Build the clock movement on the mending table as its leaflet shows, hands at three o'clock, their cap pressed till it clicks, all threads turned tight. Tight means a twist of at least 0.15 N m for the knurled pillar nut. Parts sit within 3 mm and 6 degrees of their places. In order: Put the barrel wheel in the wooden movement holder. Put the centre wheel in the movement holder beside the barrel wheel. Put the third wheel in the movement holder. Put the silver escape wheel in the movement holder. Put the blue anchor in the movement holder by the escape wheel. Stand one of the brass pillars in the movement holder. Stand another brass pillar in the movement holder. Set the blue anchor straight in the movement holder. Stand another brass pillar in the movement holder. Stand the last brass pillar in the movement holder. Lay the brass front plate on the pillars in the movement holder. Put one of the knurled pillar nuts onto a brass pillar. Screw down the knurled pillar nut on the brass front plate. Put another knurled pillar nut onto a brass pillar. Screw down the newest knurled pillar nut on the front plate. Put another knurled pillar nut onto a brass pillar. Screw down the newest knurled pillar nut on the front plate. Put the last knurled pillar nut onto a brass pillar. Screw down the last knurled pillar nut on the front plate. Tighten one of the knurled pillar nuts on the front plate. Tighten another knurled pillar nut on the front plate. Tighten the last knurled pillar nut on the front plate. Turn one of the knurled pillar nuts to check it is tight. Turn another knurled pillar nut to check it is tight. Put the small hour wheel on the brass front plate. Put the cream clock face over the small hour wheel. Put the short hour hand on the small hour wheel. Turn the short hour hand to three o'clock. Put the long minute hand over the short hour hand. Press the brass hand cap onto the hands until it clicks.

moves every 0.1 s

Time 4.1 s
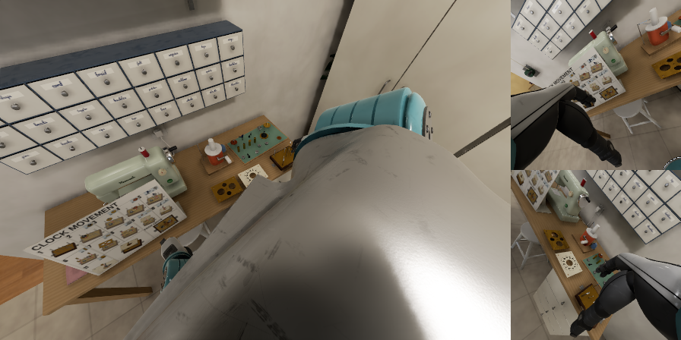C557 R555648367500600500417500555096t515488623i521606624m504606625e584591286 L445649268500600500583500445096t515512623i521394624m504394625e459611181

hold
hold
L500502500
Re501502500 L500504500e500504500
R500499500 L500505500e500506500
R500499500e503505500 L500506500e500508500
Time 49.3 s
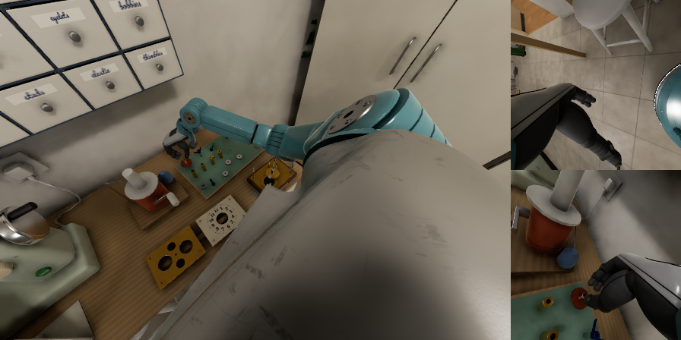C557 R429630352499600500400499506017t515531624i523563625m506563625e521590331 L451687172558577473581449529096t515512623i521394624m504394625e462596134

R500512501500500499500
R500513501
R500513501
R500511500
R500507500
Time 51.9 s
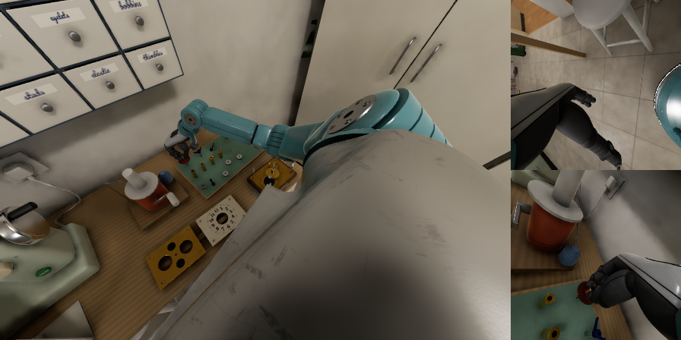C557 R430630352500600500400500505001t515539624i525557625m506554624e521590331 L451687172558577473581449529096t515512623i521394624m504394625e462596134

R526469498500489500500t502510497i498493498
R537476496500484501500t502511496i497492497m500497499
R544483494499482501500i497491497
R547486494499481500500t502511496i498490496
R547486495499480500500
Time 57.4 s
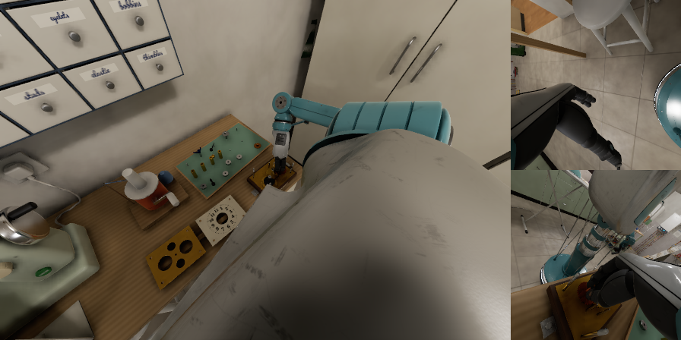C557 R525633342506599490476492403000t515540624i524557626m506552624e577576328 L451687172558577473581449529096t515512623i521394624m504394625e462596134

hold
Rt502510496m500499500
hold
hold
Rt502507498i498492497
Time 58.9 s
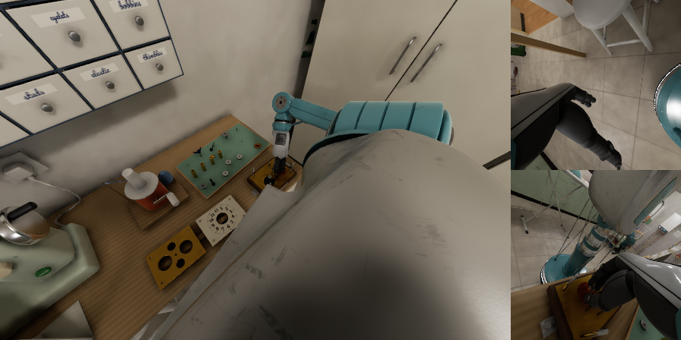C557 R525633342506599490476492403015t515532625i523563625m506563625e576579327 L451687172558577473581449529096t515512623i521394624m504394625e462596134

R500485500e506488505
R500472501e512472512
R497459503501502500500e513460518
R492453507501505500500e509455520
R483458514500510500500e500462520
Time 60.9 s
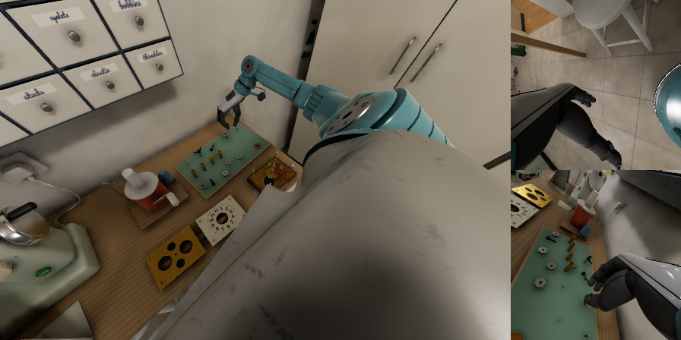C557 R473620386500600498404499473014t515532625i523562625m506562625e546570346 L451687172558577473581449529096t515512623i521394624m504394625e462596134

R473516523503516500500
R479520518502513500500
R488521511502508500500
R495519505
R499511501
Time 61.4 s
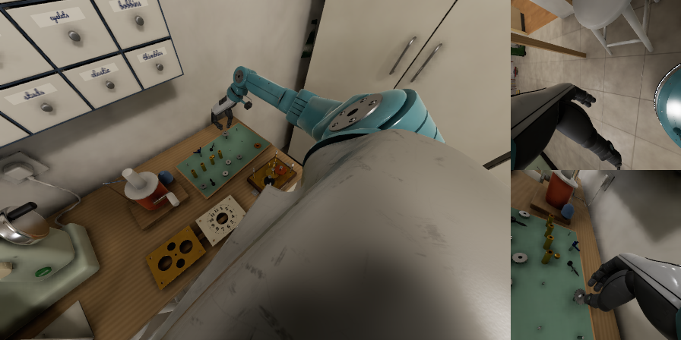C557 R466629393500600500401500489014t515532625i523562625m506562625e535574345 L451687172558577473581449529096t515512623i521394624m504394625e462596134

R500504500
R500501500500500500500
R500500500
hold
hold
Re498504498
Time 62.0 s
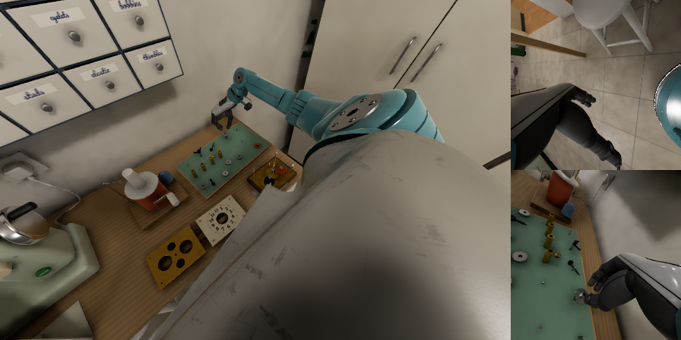C557 R466630393500600500401500489014t515532625i523562625m506562625e535574345 L451687172558577473581449529096t515512623i521394624m504394625e462596134

Re495508495
Re492511493
Re491511492
Re491510493
hold
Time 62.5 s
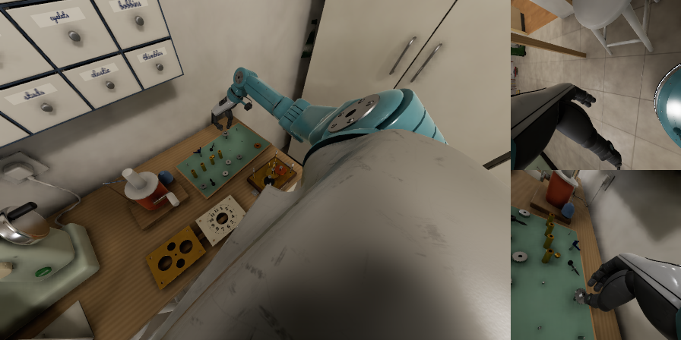C557 R466630393500600500401500489014t515532625i523562625m506562625e531579342 L451687172558577473581449529096t515512623i521394624m504394625e462596134

hold
hold
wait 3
R500506500t500497500i501502500m500502500
R500512500
R500516500
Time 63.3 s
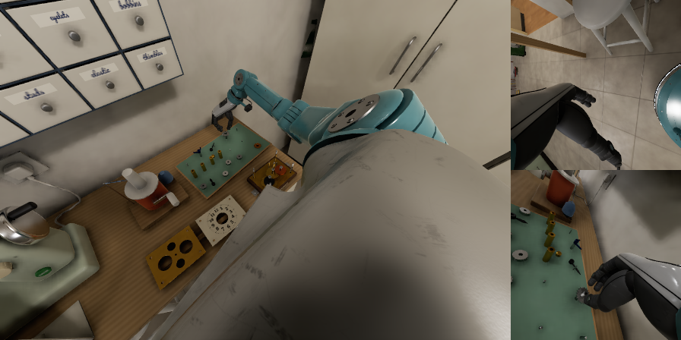C557 R466632393500600500401500489018t515530625i524563625m506563625e530580341 L451687172558577473581449529096t515512623i521394624m504394625e462596134

R500515501
R500510501
hold
hold
hold
Rt501507500i500495500m500496500
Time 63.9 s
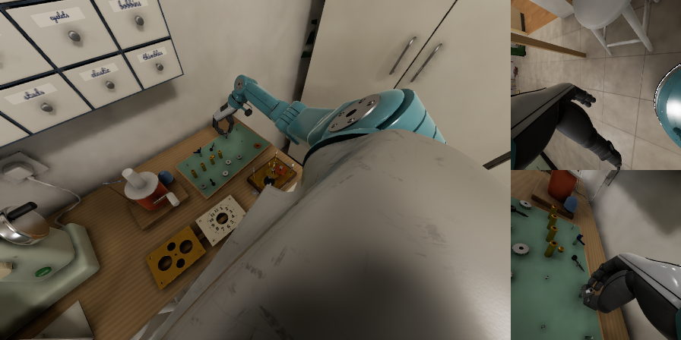C557 R466636393500600500401500489019t515529625i524564625m506564625e529580341 L451687172558577473581449529096t515512623i521394624m504394625e462596134

hold
Ri500495500m500496500
Rt500506500i499495500m500496500
Rt500505500i500495500m500496500
Rt500500499i500498500m500496500
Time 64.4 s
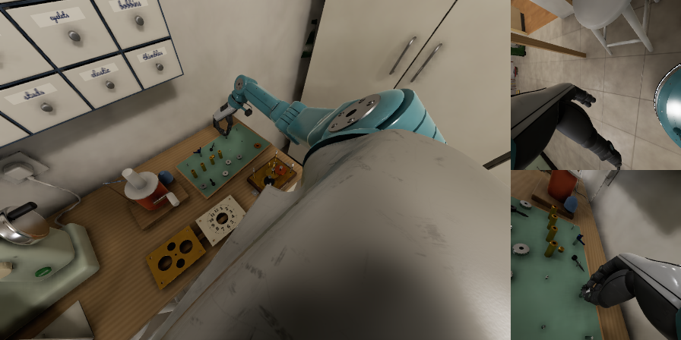C557 R466636393500600500401500489006t515537625i524558626m506558625e529580341 L451687172558577473581449529096t515512623i521394624m504394625e462596134

Ri500500499m500495500
Rt500500499m500495500
Rm500495500
Rt500503500i499498500m500500499
Rt500506498i499496499m500500498
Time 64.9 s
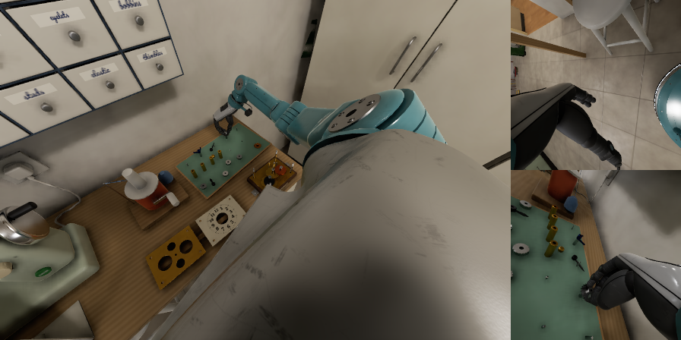C557 R466636393500600500401500489004t515536624i524558625m506553625e529580341 L451687172558577473581449529096t515512623i521394624m504394625e462596134

Rm500500499
Rt501506498i499496499
Rt501507498i499495498m500498499
hold
Ri499494498m500497499
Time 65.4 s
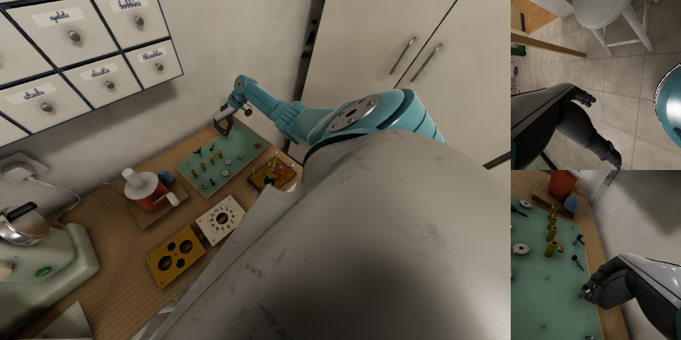C557 R466636393500600500401500489002t515538624i524557625m506553624e529580341 L451687172558577473581449529096t515512623i521394624m504394625e462596134

Rt501507498m500498500
R500492500
R500479500
R506471496500501501500
R516471488
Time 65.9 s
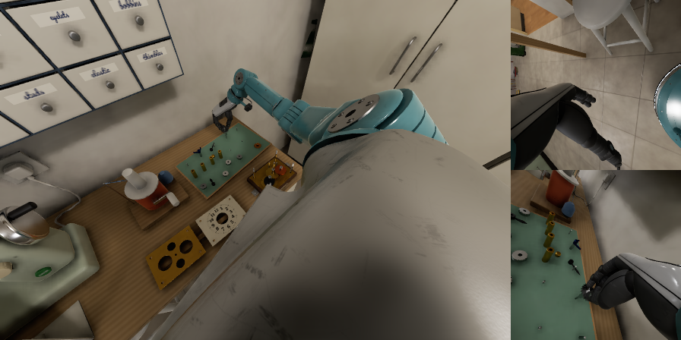C557 R466631393500600500401500489001t515538624i524557625m506552625e532580341 L451687172558577473581449529096t515512623i521394624m504394625e462596134

R527477479499502501500t502508498i498493498m500498499
R535485471499503501500t502509497
R540490466500504501500t502511496i498492497m500497498e556509478
R542491465500504501500e554507474
R543492465499504501500i498491497e550504471
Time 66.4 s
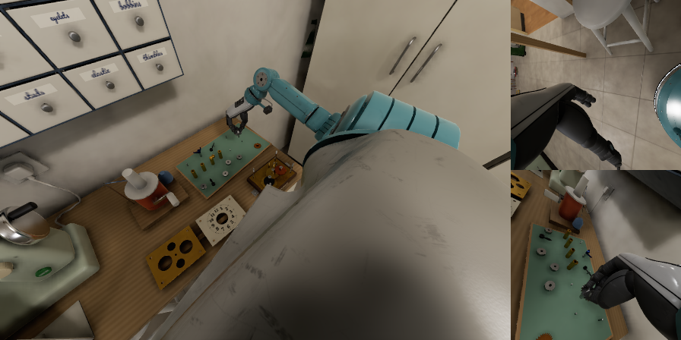C557 R484621378498600501400498495000t515539624i524557625m506551624e559584333 L451687172558577473581449529096t515512623i521394624m504394625e462596134

R543493465499504501500e546504467
R543492465499504501500m500498500e541504463
R543492465499503500500e536505459
R542492465499503500500
R542493466499504501500
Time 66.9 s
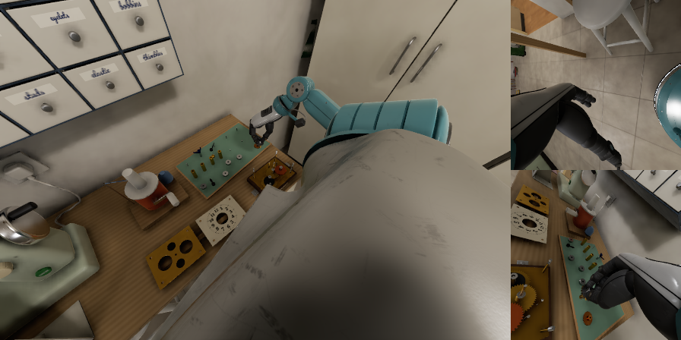C557 R507616359496600501400496502000t515539623i524557626m506551624e581586313 L451687172558577473581449529096t515512623i521394624m504394625e462596134

R539497469499504501500
R533503474499503500500
R523510482500502500500
R511516491t501508498m500499500
R504515497t500506498i498492497m500501500
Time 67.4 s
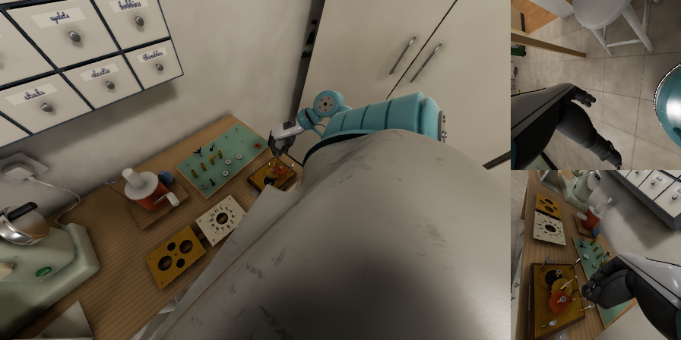C556 R521619348495600501400495507000t515539624i524557626m506551624e589587293 L451687172558577473581449529096t515512623i521394624m504394625e462596134

R501509499
Rt501507498
hold
hold
hold
hold
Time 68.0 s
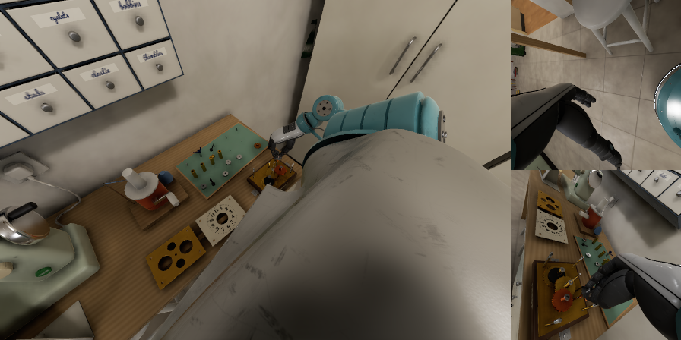C557 R522621347495600500400495507001t515538624i524557626m506552624e589588292 L451687172558577473581449529096t515512623i521394624m504394625e462596134

hold
R500501501497500501500
R501501501494500502500
R501502501
R500502500
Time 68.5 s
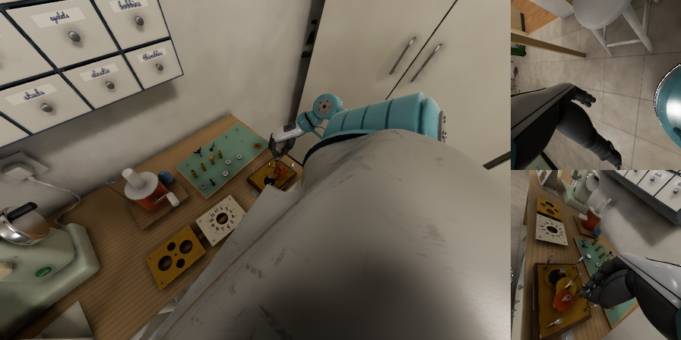C557 R522621347494600495400494507001t515538624i524557626m506552624e588588294 L451687172558577473581449529096t515512623i521394624m504394625e462596134

R500502500
R500502500
R500504500
R500505500
hold
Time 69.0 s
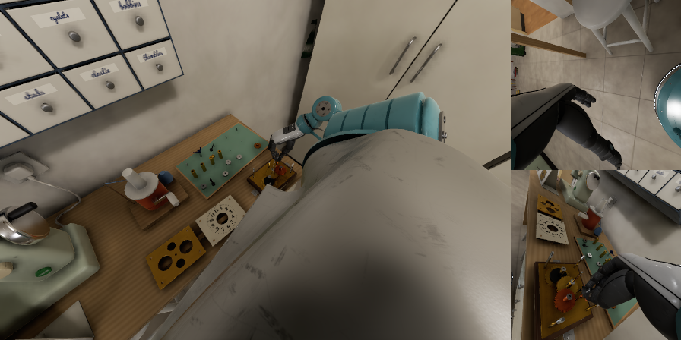C557 R522623347494600495400494507001t515538624i524557626m506552624e588588293 L451687172558577473581449529096t515512623i521394624m504394625e462596134

hold
R500500500
hold
R500501500
R500510500
R500519500
R500521500
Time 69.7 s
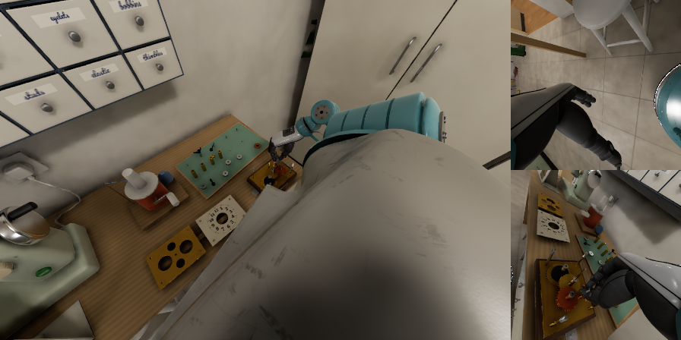C557 R522626347494600495400494507001t515538624i524557626m506552624e587589292 L451687172558577473581449529096t515512623i521394624m504394625e462596134

R500518499
R500511499
R500503500
hold
hold
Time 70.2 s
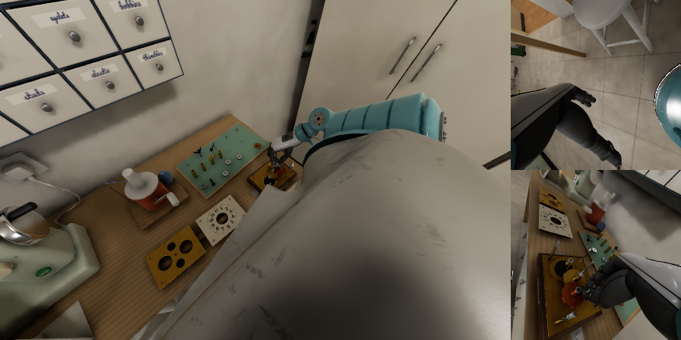C557 R522632347494600495400494507001t515538624i524557626m506552624e586590291 L451687172558577473581449529096t515512623i521394624m504394625e462596134

R500500500t501504499i499496499
Rt500501500i500499500
Rt500499500i500501500m500501500
Rt500498500i500501500m500502500
Rt500498499i500502499m500503500
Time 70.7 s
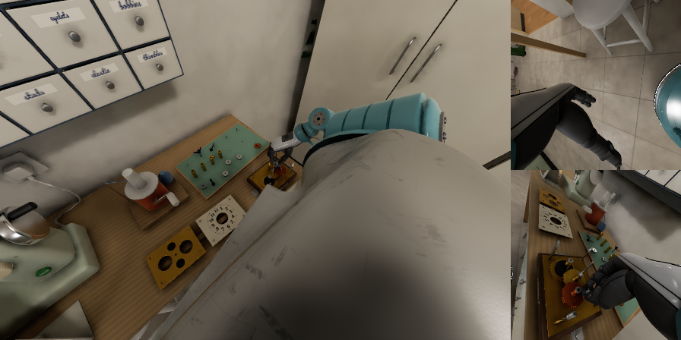C557 R522632347494600495400494507004t515537624i524559626m506553624e586590291 L451687172558577473581449529096t515512623i521394624m504394625e462596134

Rt500497499i500502499m500504500
Rt500497500i499504499m500506500
hold
Ri500501501m500504501
Rt500499501m500503501
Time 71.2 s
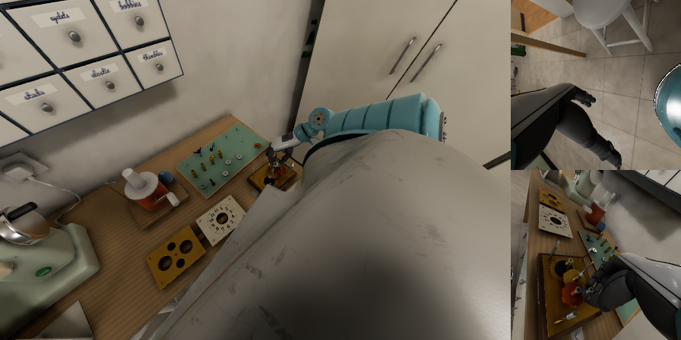C557 R522632347494600495400494507012t515533624i524563626m506559624e586590291 L451687172558577473581449529096t515512623i521394624m504394625e462596134

R499493500i500499500
R498481500t500499500
R491476502500498500500
R479480505500494500500m500501500
R465487508501491500500
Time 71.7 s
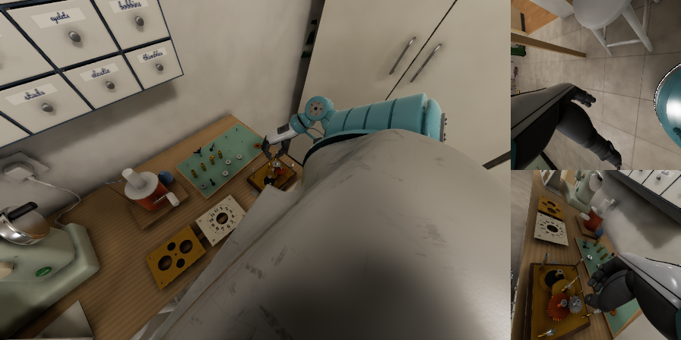C556 R517624348494600495400494503014t515532624i523562625m506561625e586589297 L451687172558577473581449529096t515512623i521394624m504394625e462596134

R454494511501489499500
R449498512501488499500e470503546
R448500512501487500500
R447500511502487500500
R447499511502487500500
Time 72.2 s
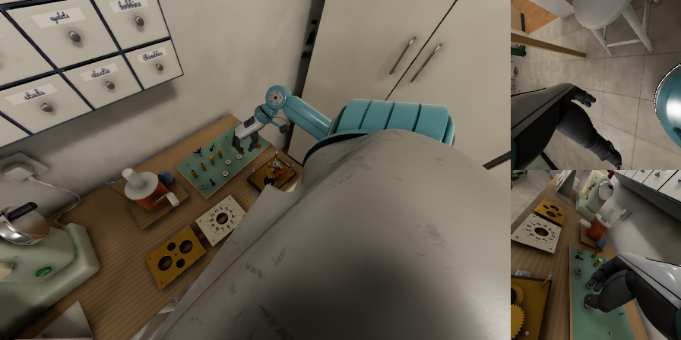C557 R489623354497600496402496478014t515532624i523562625m506562625e570589320 L451687172558577473581449529096t515512623i521394624m504394625e462596134

R448499512502487500500
R448500512501487500500
R447500511501487500500e443500523
R447499511502487500500e439498517
R447499511502488500500
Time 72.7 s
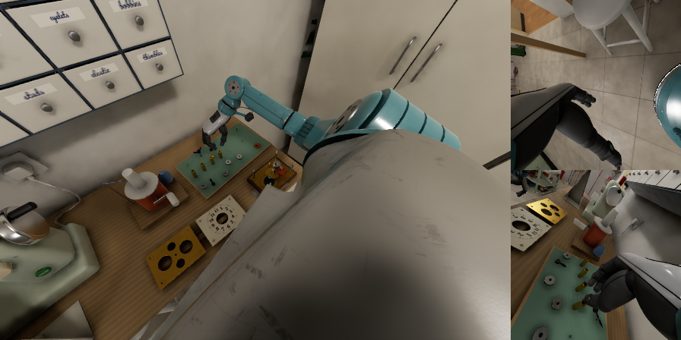C557 R461623360499600498410498456014t515532624i523562625m506562625e542587335 L451687172558577473581449529096t515512623i521394624m504394625e462596134

R447498512502488500500
R452502510502488500500
R460508509502490500500
R473514506501494500500
R487517503
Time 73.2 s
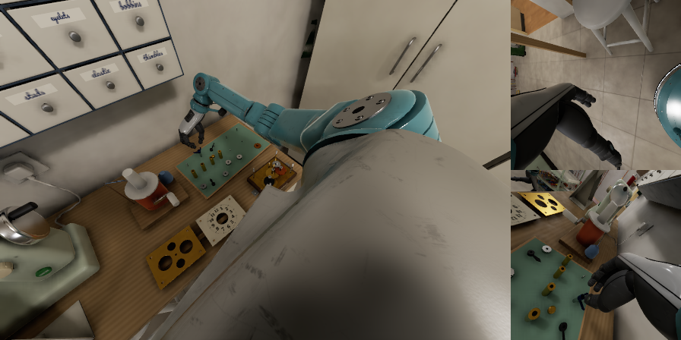C557 R441627365500600499419500441014t515532624i523562625m506562625e514580338 L451688172558577473581449529096t515512623i521394624m504394625e462596134

R496515501
R500507501501500500500
hold
R500500500500500500500
R500500500
